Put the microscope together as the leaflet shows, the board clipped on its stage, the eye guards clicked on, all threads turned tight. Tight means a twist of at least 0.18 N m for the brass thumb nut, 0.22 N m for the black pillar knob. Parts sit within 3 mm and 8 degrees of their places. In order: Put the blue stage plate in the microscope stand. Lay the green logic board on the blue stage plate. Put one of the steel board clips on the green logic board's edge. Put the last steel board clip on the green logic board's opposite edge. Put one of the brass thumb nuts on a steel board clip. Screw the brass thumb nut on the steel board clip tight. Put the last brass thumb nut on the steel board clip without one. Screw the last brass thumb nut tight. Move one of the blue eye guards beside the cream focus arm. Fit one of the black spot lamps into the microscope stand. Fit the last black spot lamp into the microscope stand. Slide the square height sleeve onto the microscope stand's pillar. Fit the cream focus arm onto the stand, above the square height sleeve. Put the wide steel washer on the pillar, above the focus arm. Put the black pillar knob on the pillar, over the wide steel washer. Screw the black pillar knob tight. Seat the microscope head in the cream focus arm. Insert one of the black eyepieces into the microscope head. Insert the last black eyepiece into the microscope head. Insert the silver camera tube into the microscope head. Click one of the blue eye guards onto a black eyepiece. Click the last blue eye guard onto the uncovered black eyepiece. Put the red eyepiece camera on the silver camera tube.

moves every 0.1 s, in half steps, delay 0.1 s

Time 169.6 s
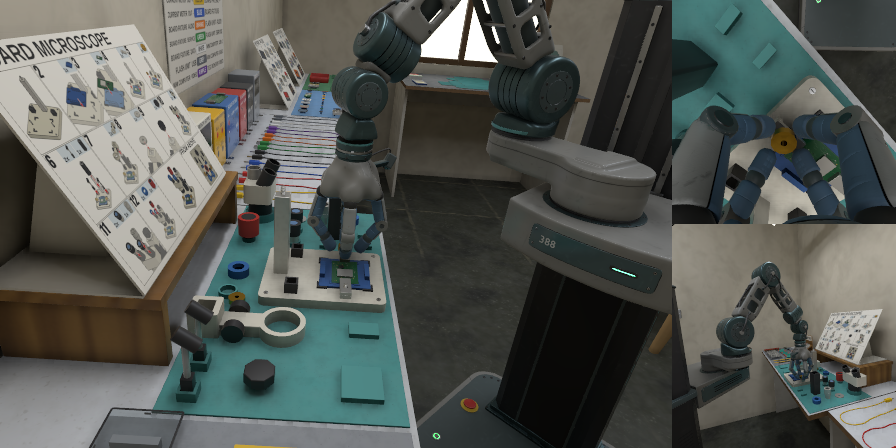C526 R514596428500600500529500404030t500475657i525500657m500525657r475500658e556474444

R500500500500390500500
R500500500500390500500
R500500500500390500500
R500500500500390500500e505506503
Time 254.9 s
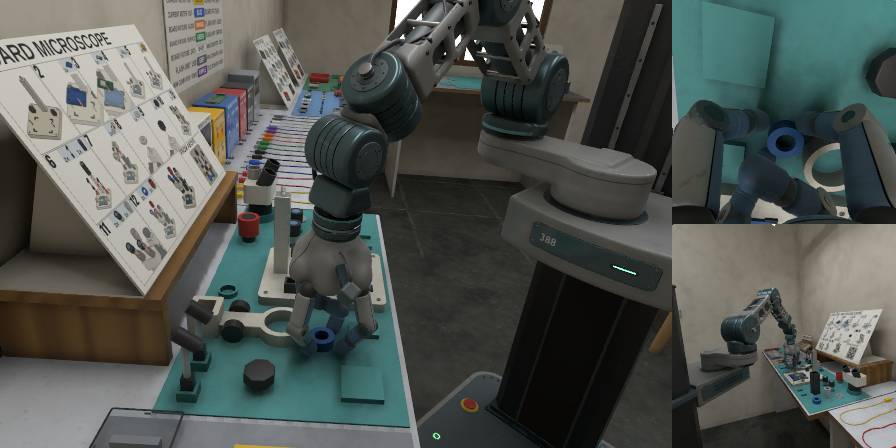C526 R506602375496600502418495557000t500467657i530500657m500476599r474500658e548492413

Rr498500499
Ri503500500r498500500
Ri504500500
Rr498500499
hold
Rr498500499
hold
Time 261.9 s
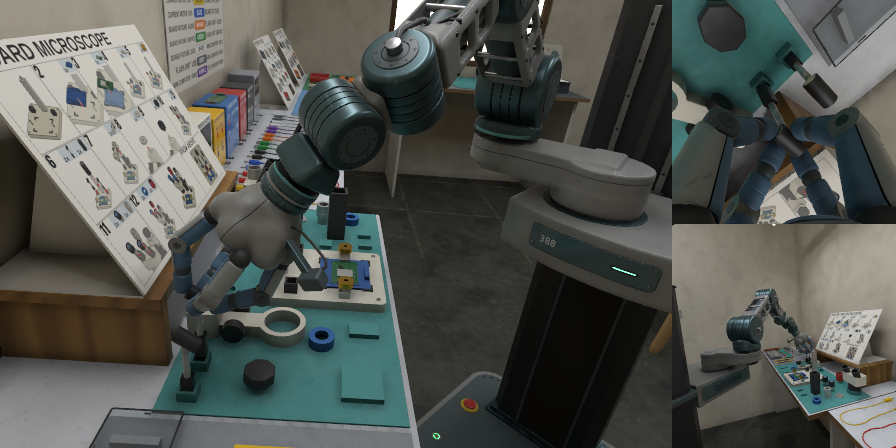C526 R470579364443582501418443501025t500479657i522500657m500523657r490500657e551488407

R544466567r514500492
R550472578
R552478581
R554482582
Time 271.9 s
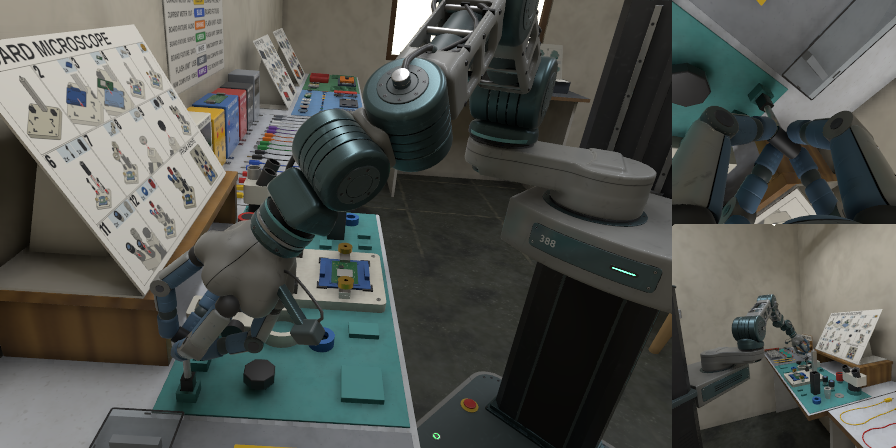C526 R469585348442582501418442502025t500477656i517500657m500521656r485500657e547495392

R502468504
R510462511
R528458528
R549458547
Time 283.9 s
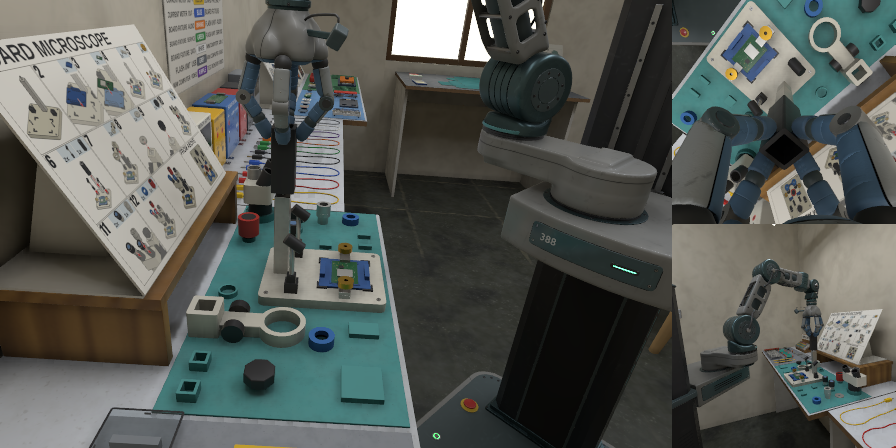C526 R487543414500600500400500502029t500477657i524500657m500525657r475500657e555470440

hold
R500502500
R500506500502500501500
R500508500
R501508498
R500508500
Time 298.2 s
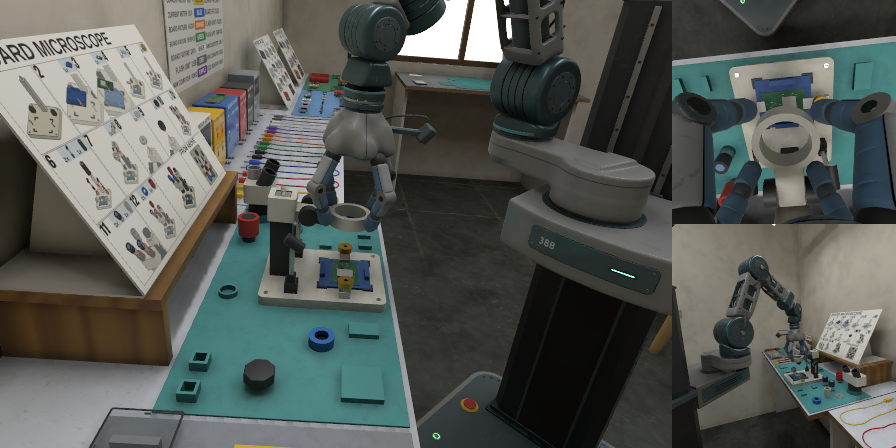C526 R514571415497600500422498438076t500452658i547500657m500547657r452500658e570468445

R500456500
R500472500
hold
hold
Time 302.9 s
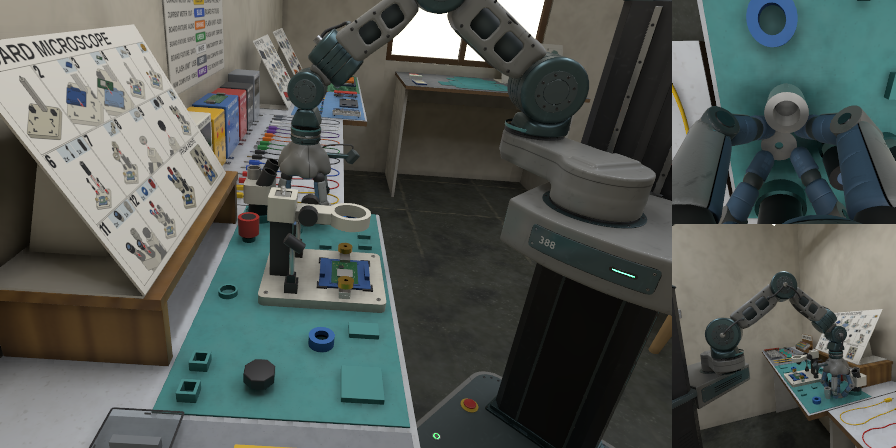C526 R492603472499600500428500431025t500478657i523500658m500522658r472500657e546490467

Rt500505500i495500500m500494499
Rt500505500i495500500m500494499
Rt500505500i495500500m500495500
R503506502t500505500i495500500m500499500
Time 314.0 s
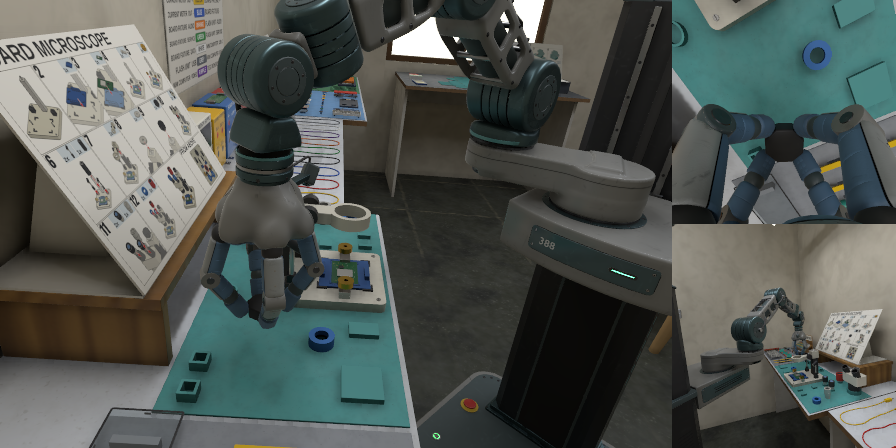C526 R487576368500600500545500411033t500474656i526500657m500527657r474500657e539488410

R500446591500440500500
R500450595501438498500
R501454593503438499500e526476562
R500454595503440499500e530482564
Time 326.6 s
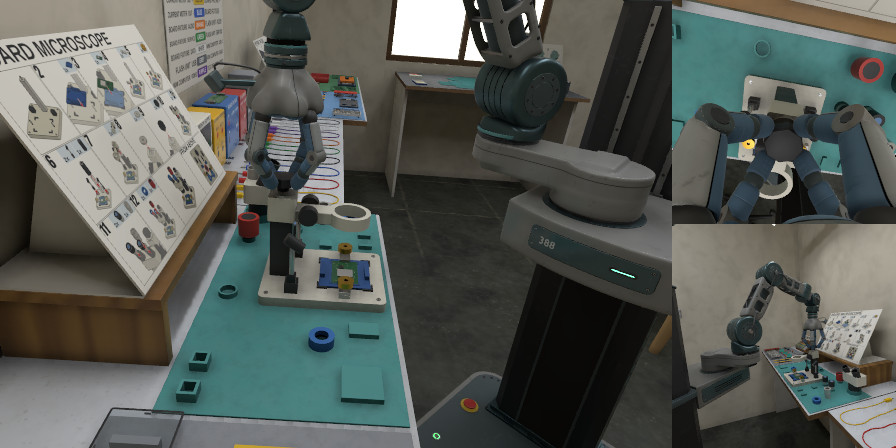C526 R487561414500600500573500569033t500474656i526500657m500526657r474500657e551471438

R500496500500524500500
hold
hold
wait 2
R500494500
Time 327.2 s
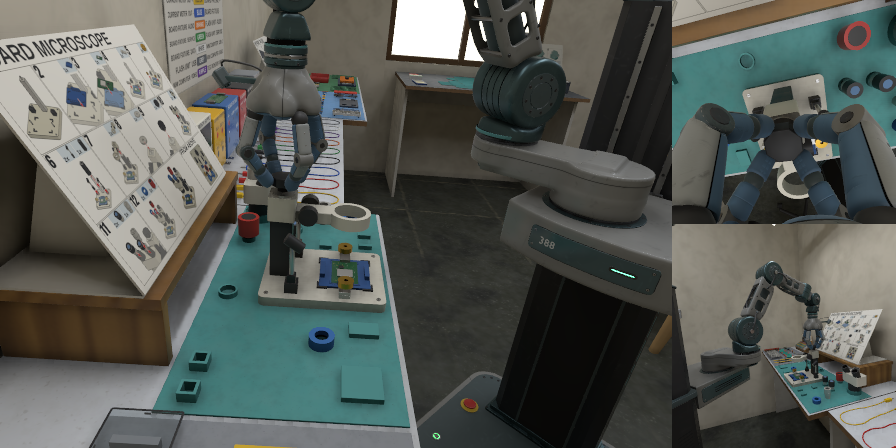C526 R487561415500600500585500553033t500474656i526500657m500526657r474500657e551471438

R500492500
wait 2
R500494500499496502500t500505498i490500496m500490496r510500496
R500494500500490500500t500501499i498500499m500498499r502500499
R500494500500478500500t500498500i502500500m500502500r498500500
R500496500500464500500t500496500i504500500m500504500r496500500
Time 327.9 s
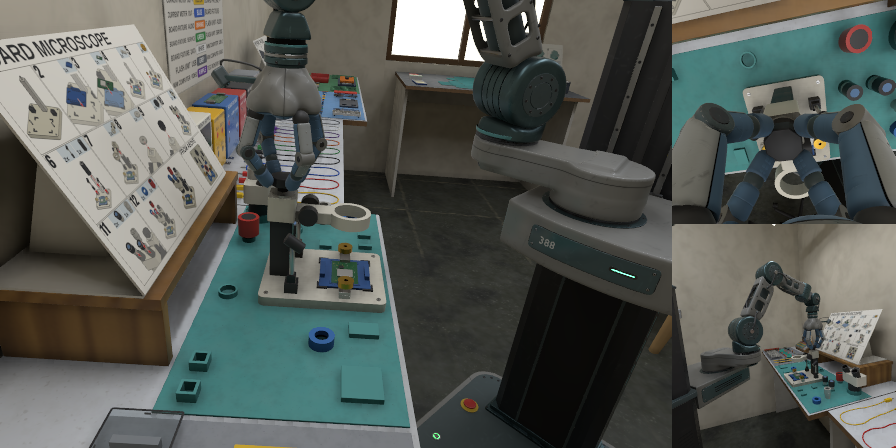C526 R487560414500600499580500560036t500473656i527500657m500528657r472500657e551471438

R503498499500434500500i504500500m500504500r496500500
R503502499500406500500e501508505
R500502500500394500500t500498501i504500500m500503500r497500500
R499500502500392500500t500498501m500503500
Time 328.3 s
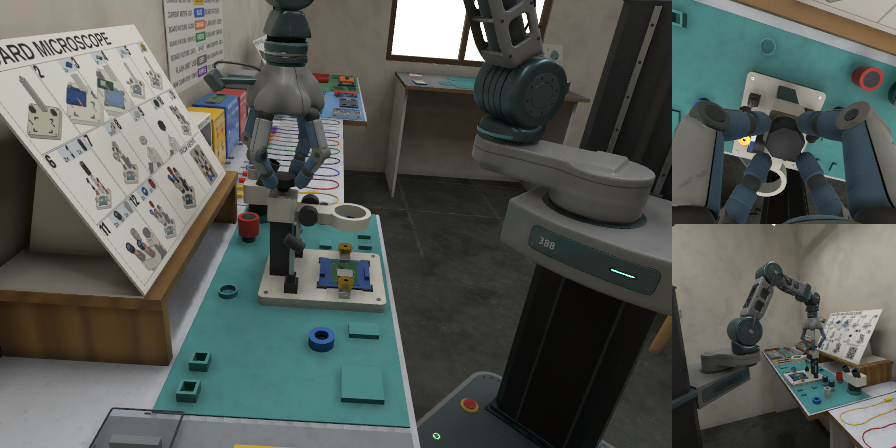C526 R487560414500600499531501595044t500469656i531500657m500532657r468500657e551472439

R500500500500392500500t500498501
R501502498500392500500t500498500r499500500
R502500501499392502500e502506508
R500500500499392502500t500499500
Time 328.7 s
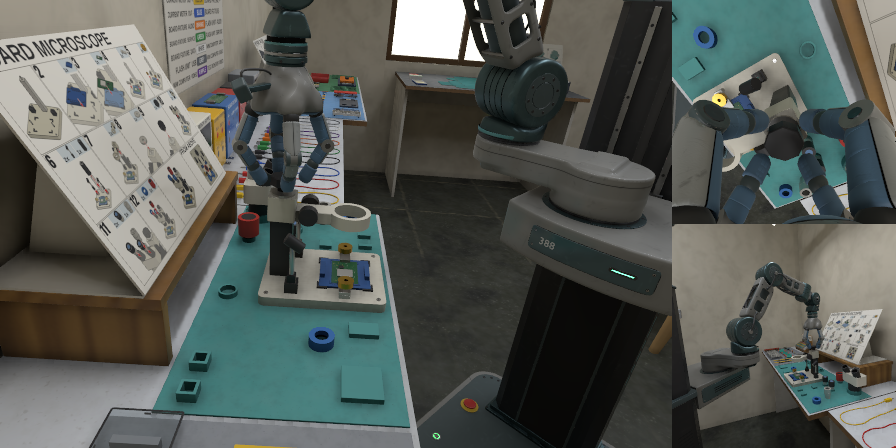C526 R487560414500600499453500588048t500466657i533500657m500534657r467500657e552472439

R502500501500392500500
R501500498500390500500
R498500499500390500500
R499498502502392501500
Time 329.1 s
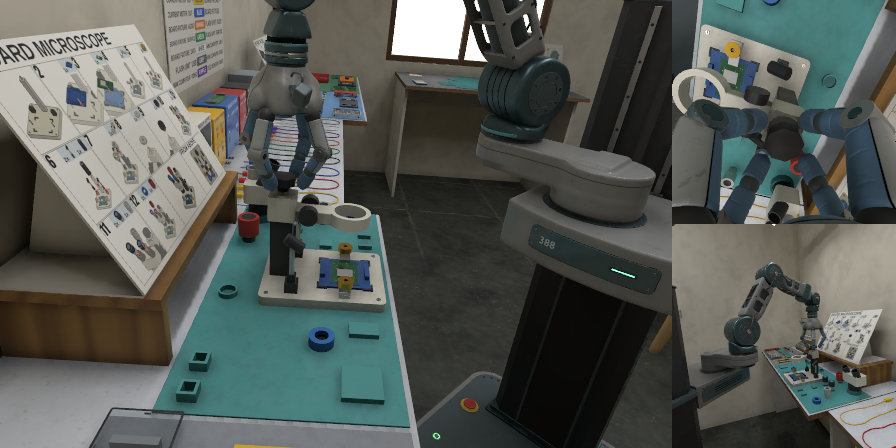C526 R487560414500600499404500527049t500466657i533500657m500534657r466500657e552473440

R500500500502392501500e503508502
R501500498500392500500
R500500500500392500500
R500500500500392500500
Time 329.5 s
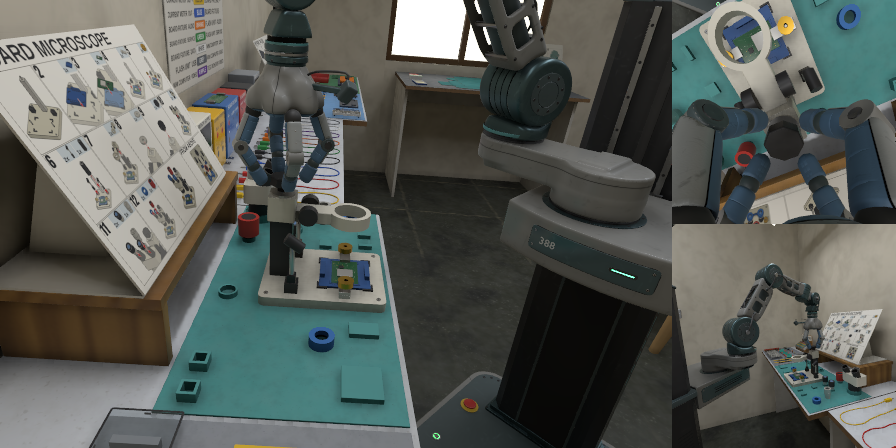C526 R487560415500600499413500450049t500466657i533500657m500534657r466500657e552474440

R500500500500392500500
R502500501500392500500
R500500500500392500500e502506504
R500500500502392501500
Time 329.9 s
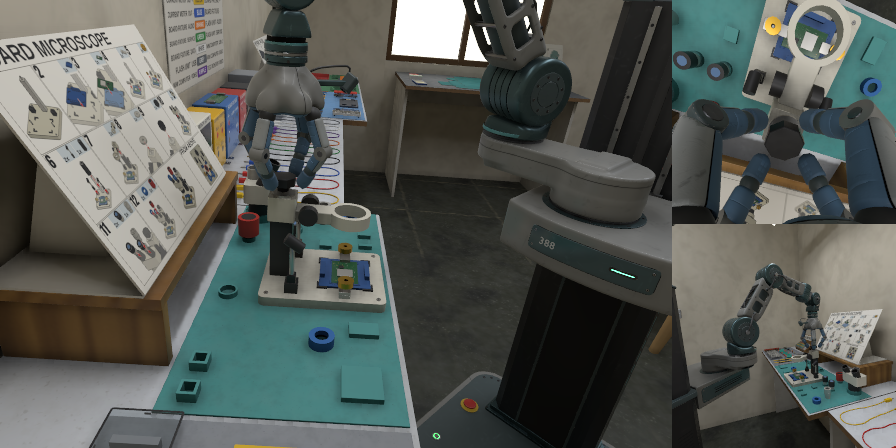C526 R487560414500600499475499403049t500466657i533500657m500534657r466500657e552474440

R500500500501392503500
R499500497499390502500
R501500498500390500500
R500498500500392500500e501508503
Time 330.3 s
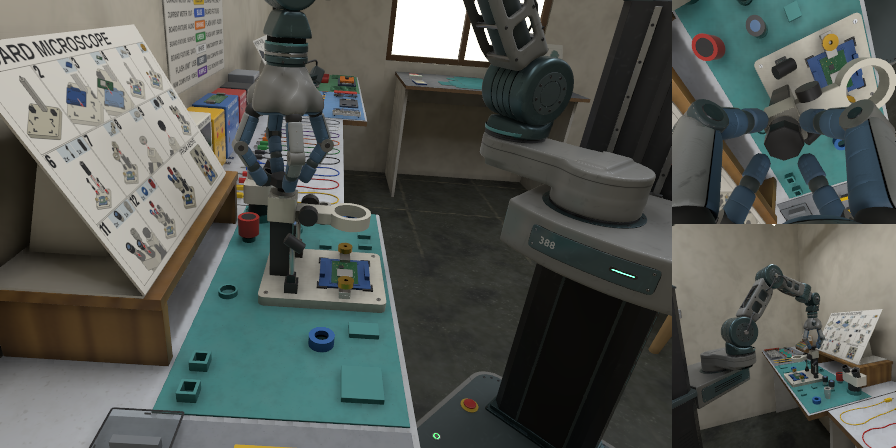C526 R487560414500600499561499421049t500466657i533500657m500534657r466500657e552475440

R500500500502392501500
R500500500501400503500
R501500498500436500500
R500500500500476500500
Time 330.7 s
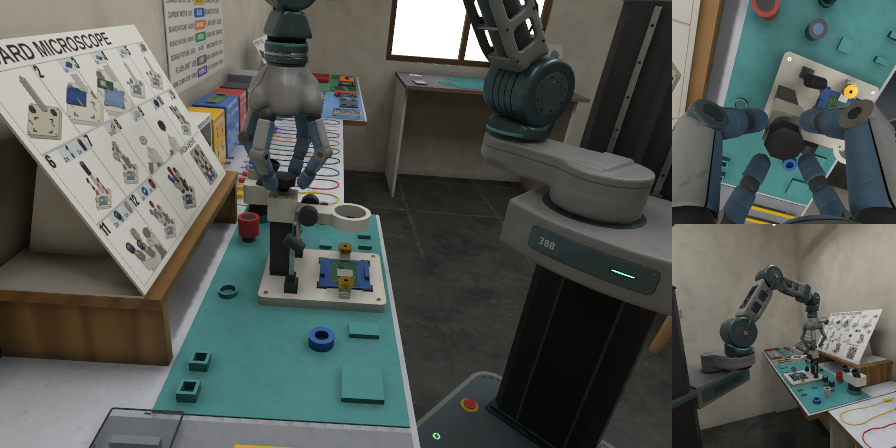C526 R487560414500600500594500466049t500466657i533500657m500534657r466500657e552476441

hold
hold
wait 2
R500502500
hold
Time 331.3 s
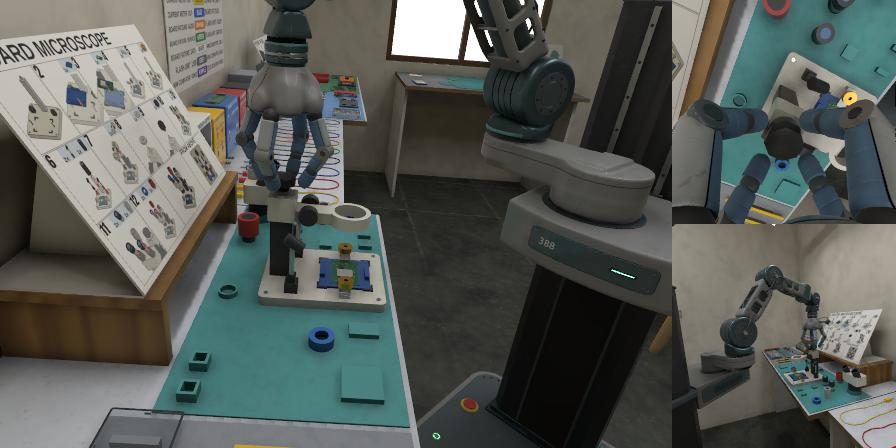C526 R487560414500600500595500468049t500466657i533500657m500534657r466500657e552476441

R500502500
hold
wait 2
R500500500500502500500t500511500i489500500m500488500r511500500
R500500500500506500500
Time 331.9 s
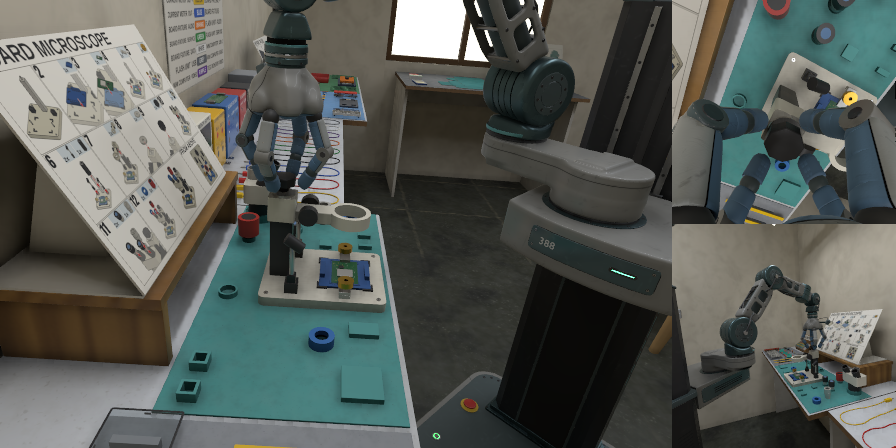C526 R487560415500600500594500466038t500472657i529500657m500529658r471500657e552476441

R500500500500514500500t500503500i498500500m500498500r502500500
R500500500500528500500t500502498i495500497m500494497r505500497
R500500500500560500500t500507496i488500494m500487493r513500494
R500500500500592500500t500511495i482500492m500482491r518500492
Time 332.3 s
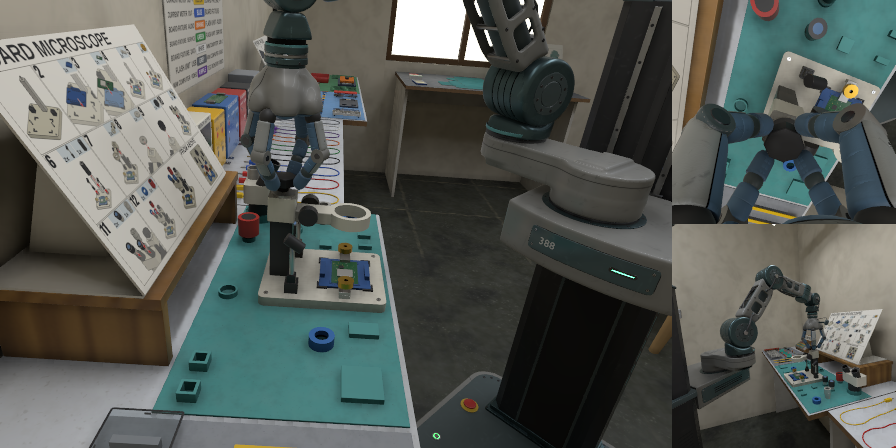C526 R487561414500600500584500445035t500473657i527500657m500527657r473500657e552475440

R500498500500606500500i484500493m500483492r516500493e500500500
R500498500498610499500
R500498500498610499500
R500498500501610498500
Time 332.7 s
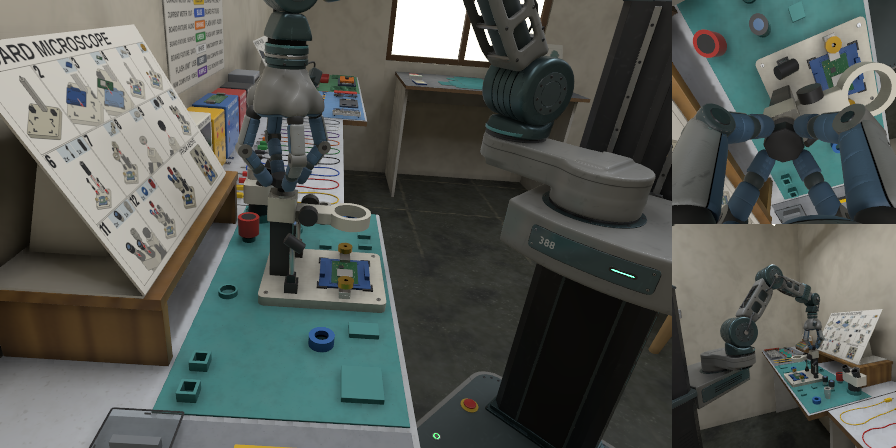C526 R487561414500600499519499402033t500474656i526500656m500526657r474500657e552475440

R500498500501610498500i484500493e500502500
R500498500500610500500
R500498500500610500500
R500498500498610499500
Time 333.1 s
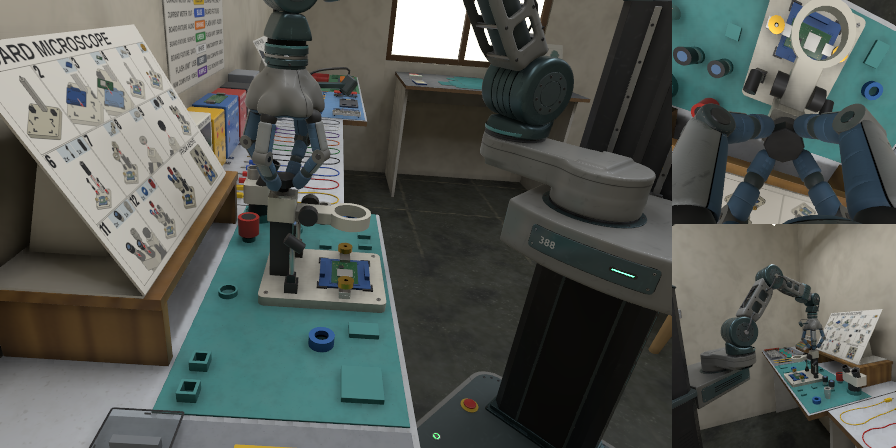C526 R487561414500600500442500418033t500474656i526500656m500526657r474500656e552474440

R500498500498610499500
R500498500500610500500
R500498500500610500500e500500500
R500496500500610500500
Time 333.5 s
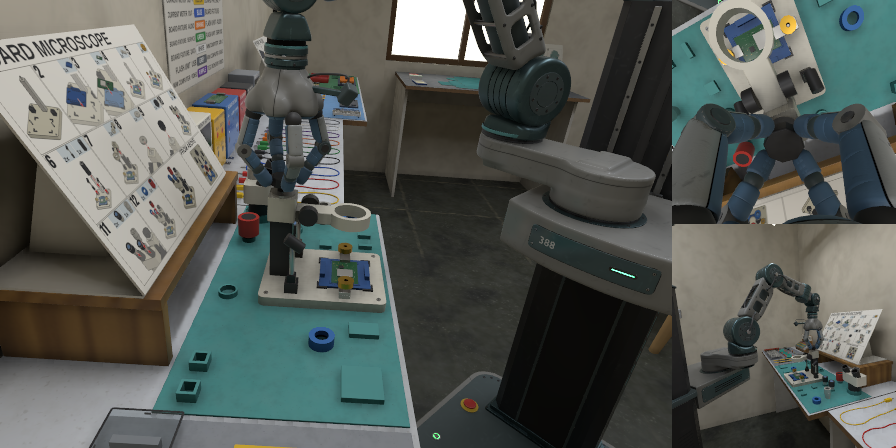C526 R487561414500600500401500486033t500474656i526500656m500526657r474500656e552474440

R500496500498608499500
R500498500498610499500
R500496500500610500500
R500496500500610500500e502500501
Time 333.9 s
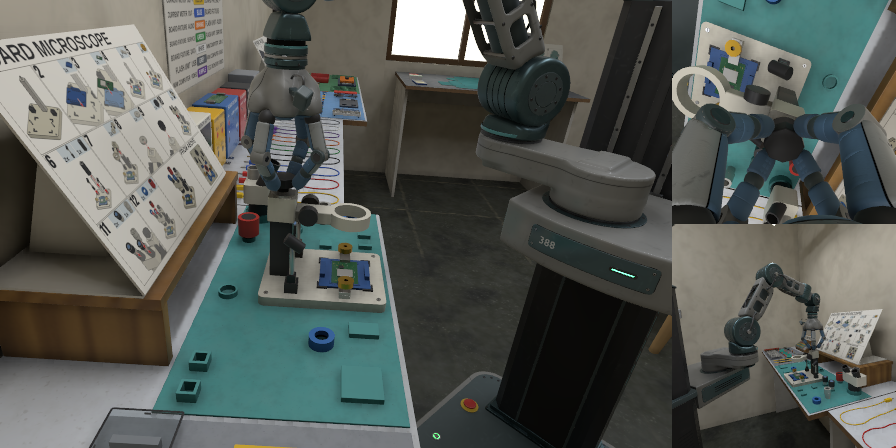C526 R487561414500600500421500562033t500474656i526500656m500526657r474500656e551473439

R500496500500610500500
R500496500500610500500
R500496500500610500500
R500496500500610500500
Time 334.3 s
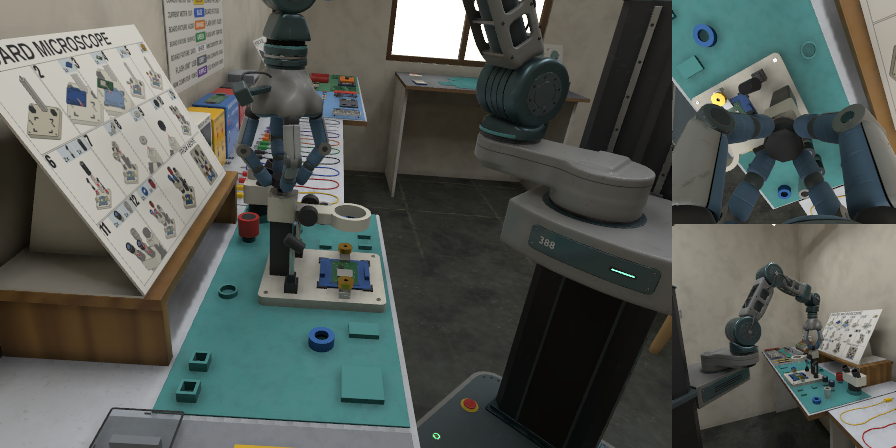C526 R487561414500600500491500600033t500474656i526500656m500526657r474500656e551472439

R500496500500608500500e502500501
R500496500500608500500
R500496500500610500500
R500496500500604500500
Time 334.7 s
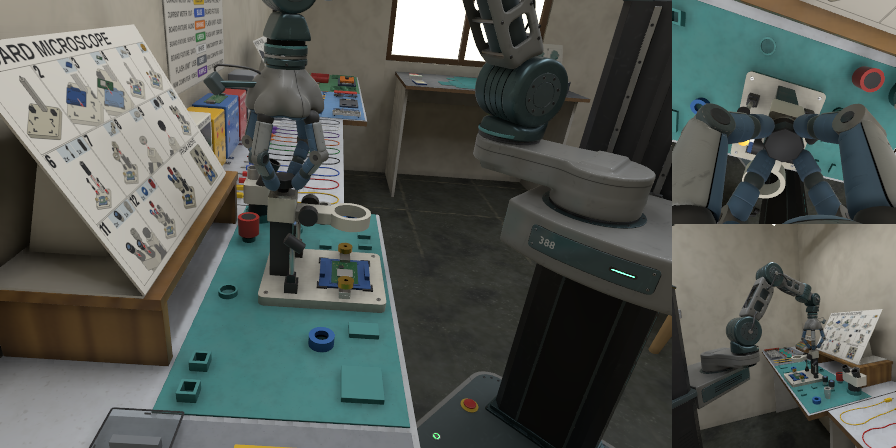C526 R487561414500600500572500569033t500474656i526500656m500526657r474500656e551472438

R500496500500566500500
hold
hold
hold
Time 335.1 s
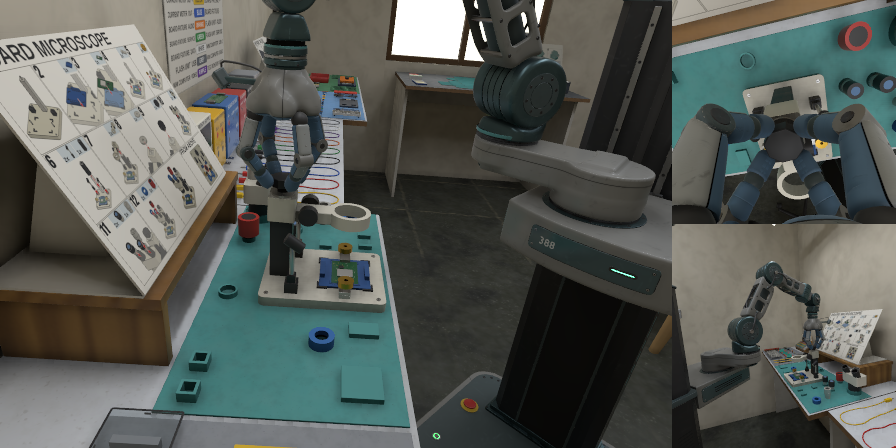C526 R487561414500600499584500554033t500474656i526500656m500526657r474500656e551471438

R500496500500496500500t500505498i492500497m500492497r508500497
R500498500500490500500t500500499i499500500m500501500r499500500
R500498500500478500500t500498500i502500500m500502500r498500500
R500498500500462500500t500496500i504500500m500504500r496500500
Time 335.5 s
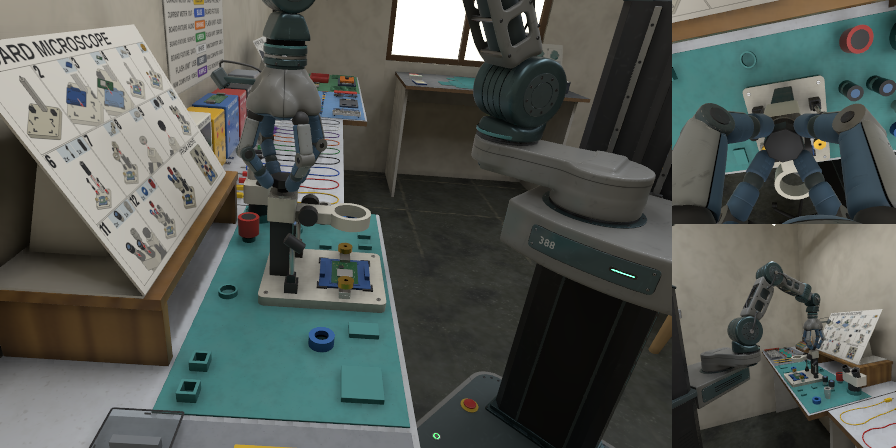C526 R487561414500600499577500563037t500472656i528500657m500529657r471500657e551471438

R503500499500434500500t500496501i504500500
R502502501499406502500t500497500m500503500r497500500
R500500500499394502500t500497500i503500500m500503500r497500500e502508508
R500500500500392500500t500498500i503500500
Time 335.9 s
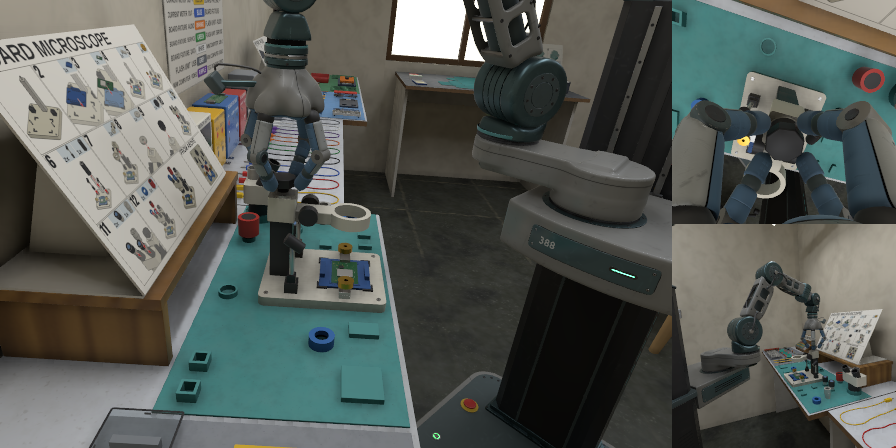C526 R487561414500600499521501598045t500468656i532500657m500532657r468500657e551472439

R502500501500392500500m500502500
R500500500500392500500t500499501r499500501
R500500500502392501500t500499501
R500500500500390500500
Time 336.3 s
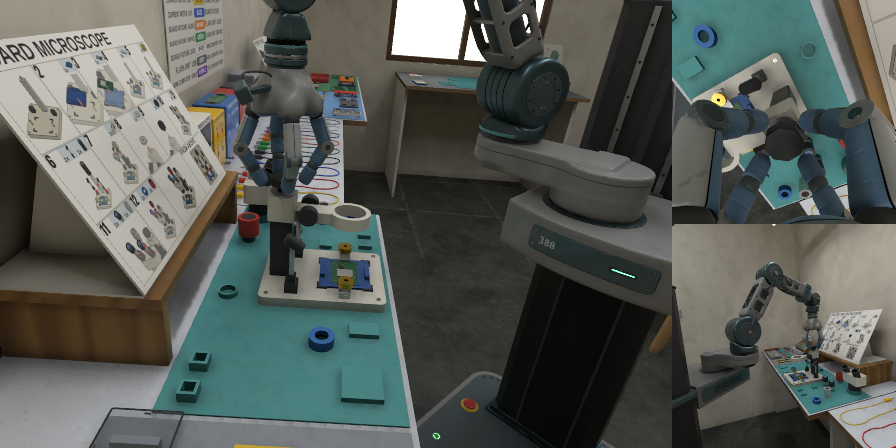C526 R487561415500600500453500588048t500467657i534500657m500534657r467500658e551472439

R500500500500390500500e501508505
R500500500500392500500
R502500501500392500500
R499500497499392502500
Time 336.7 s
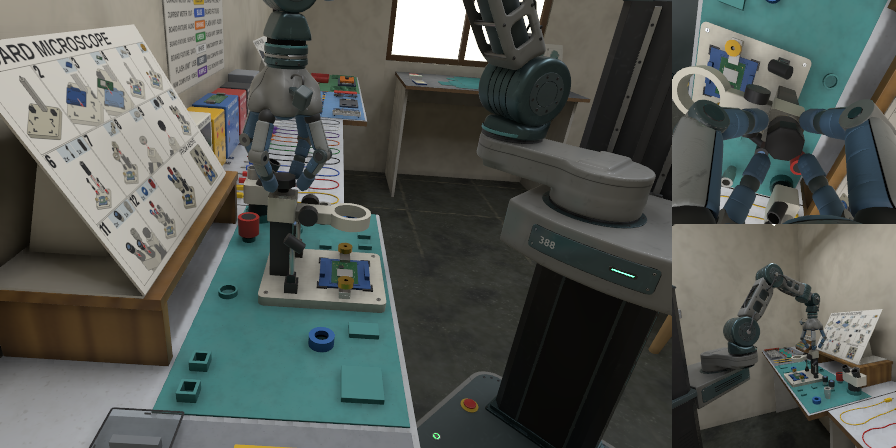C526 R487561415500600500404500527048t500466658i534500657m500534657r466500658e551473440

R498500499499392502500
R500500500500392500500
R500500500502392501500e501510503
R501500498502392501500
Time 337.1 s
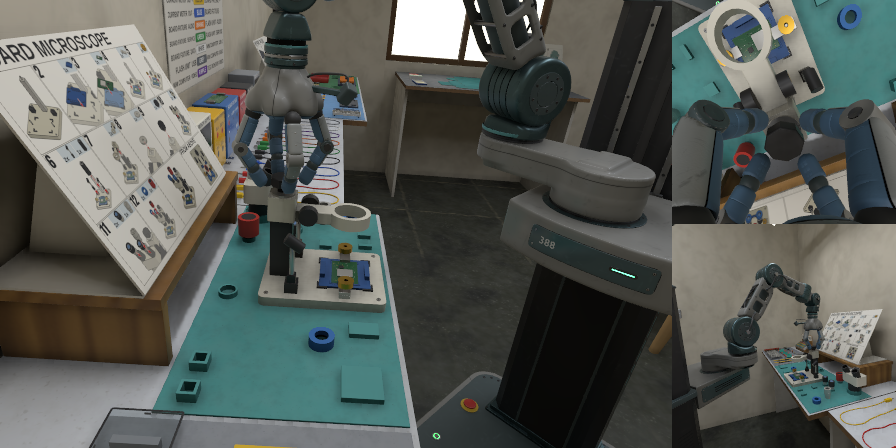C526 R487561414500600500419499441048t500466658i534500657m500534657r466500658e552474440

R502500501500392500500
R500500500500392500500
R500500500500392500500
R500498500502392501500
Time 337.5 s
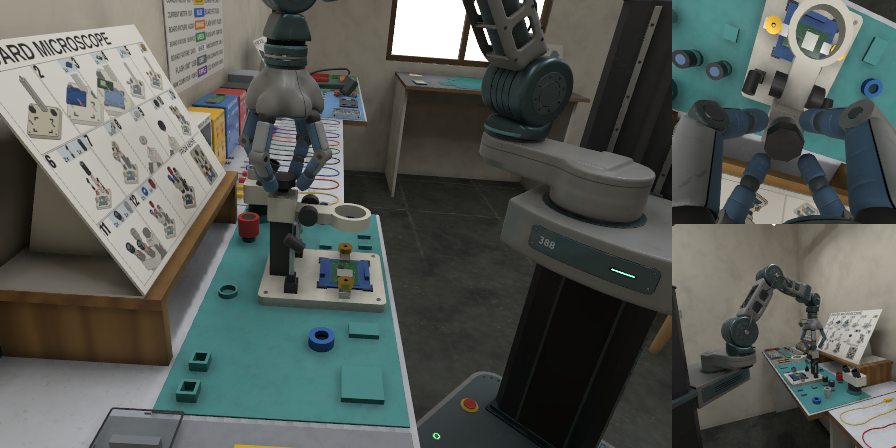C526 R487561415500600499476499403048t500466658i534500657m500534657r466500658e552475440

R500498500501390503500
R501500498500390500500e501510503
R500500500500392500500
R500500500500392500500
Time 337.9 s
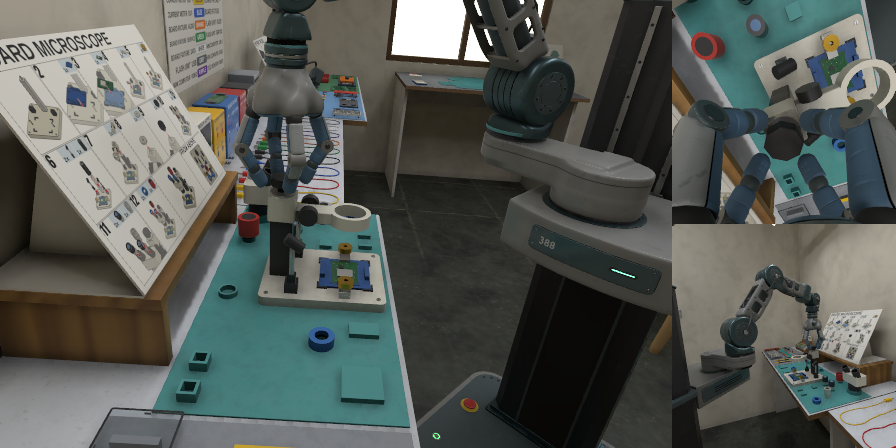C526 R487561415500600499553499416048t500466658i534500657m500534657r466500658e552476441

R498500499499392502500
R500500500499400502500
R502500501502436501500
R500500500502476501500
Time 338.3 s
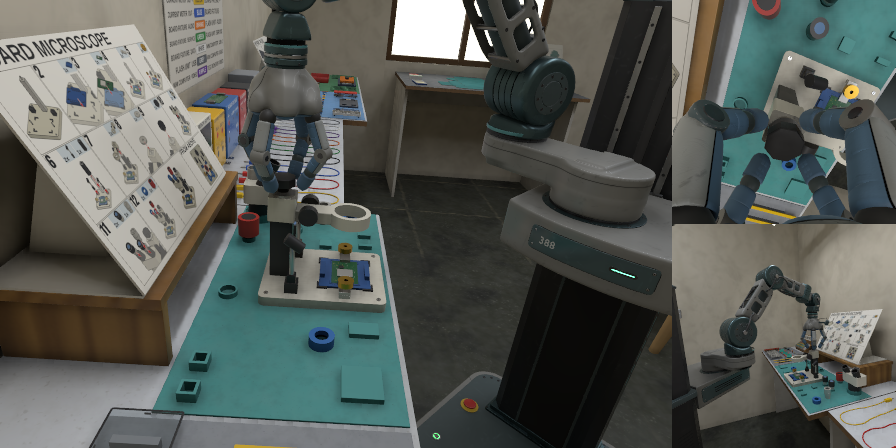C526 R487561415500600500595500469048t500466658i534500657m500534657r466500658e552476441

hold
hold
R502500501500504500500t500506500i495500501m500495501r507500500
R500500500500506500500t500512500i489500501m500489501r512500500
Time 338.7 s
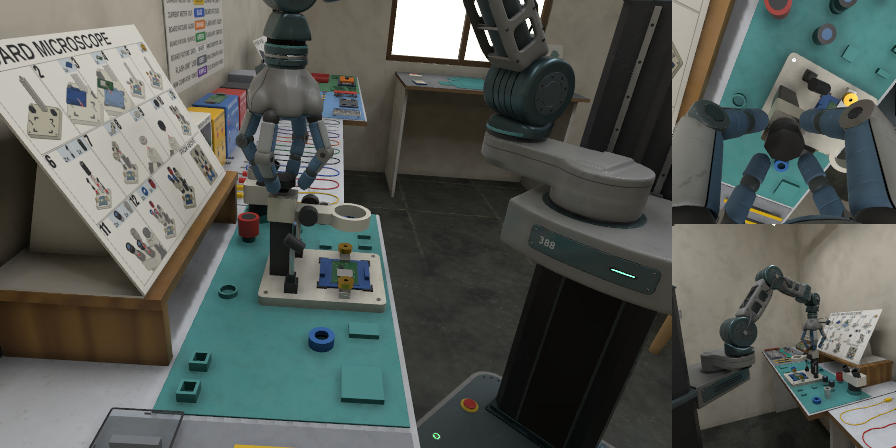C526 R487561414500600500595500468046t500468658i533500657m500533657r468500658e552476441

R500500500500514500500t500506500i495500500m500494500r502500499
R500500500500528500500t500504498i494500497m500493497r507500497
R500500500500560500500t500507496i489500494m500488494r514500494
R500500500500592500500t500508496i488500495r515500494e500502500
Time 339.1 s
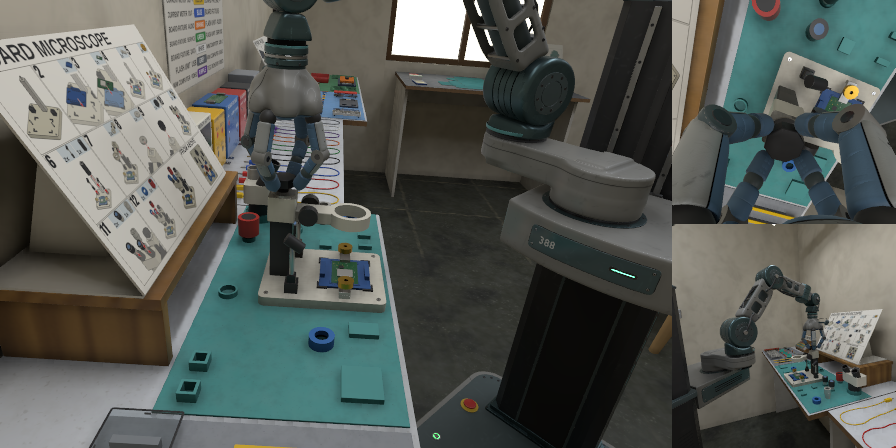C526 R487561414500600500584500446035t500474657i527500657m500527657r473500657e552475440

R500498500500608500500t500509496i487500495m500487494r515500494
R500498500498610499500t500510496i485500494m500485493r516500493
R500498500498610499500t500511495i484500493m500483492r518500492
R501498498500610500500
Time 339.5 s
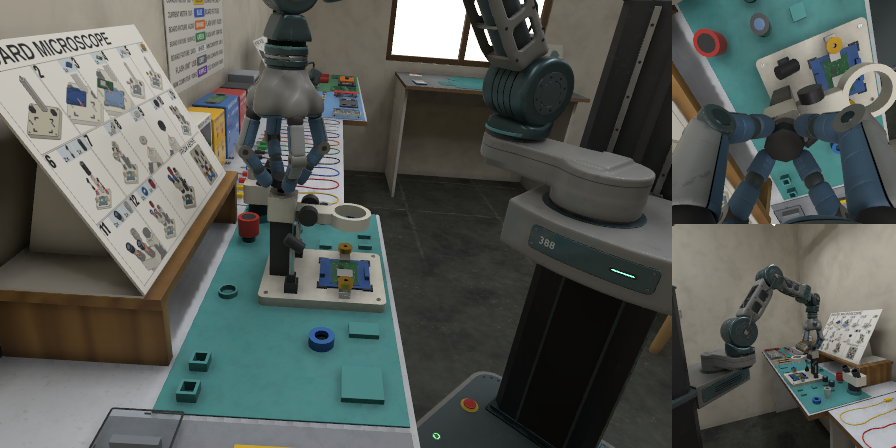C526 R487561415499600499510499401033t500474657i526500657m500527657r474500657e552475440

R501498498501610498500e498504499
R500498500499610497500
R500498500498610499500
R500498500500610500500
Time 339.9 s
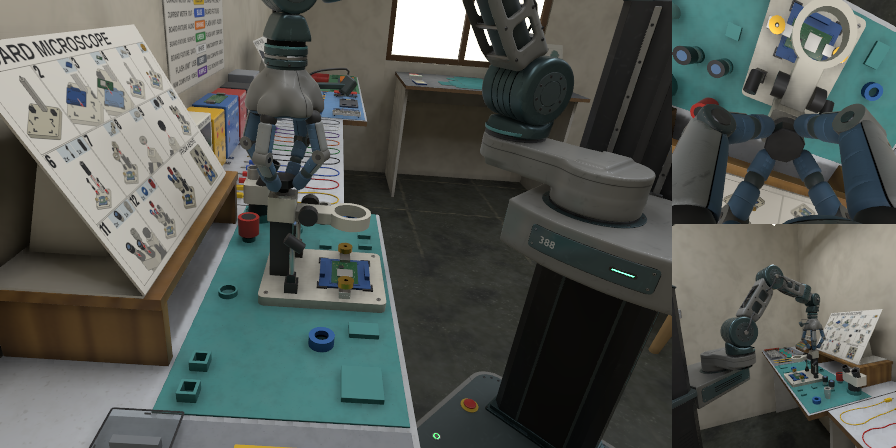C526 R487561415500600500443500418033t500474656i526500657m500527657r474500657e552475440

R501496498500610500500
R500496500500610500500
R500498500498610499500e499500502
R500496500498610499500
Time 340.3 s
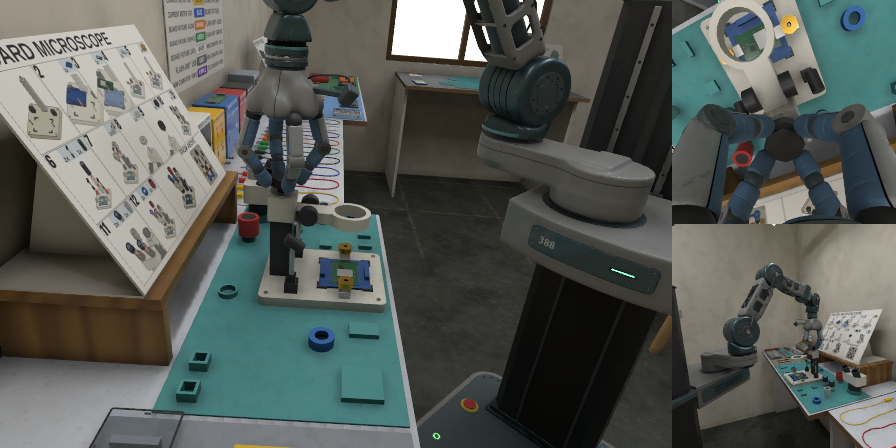C526 R487561415500600500401500485033t500474657i526500657m500527657r474500657e552474440

R500496500500610500500
R500498500500610500500
R500496500500610500500
R500496500498610499500e501500503
